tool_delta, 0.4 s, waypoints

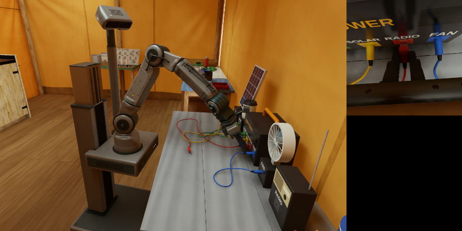R 319 461 820, 56 83 -5, -10 1 -100, 16. Base. Camera 511, 1 37 93, 100 -2 0

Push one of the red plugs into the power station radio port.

R514500511500503500493 B500500500
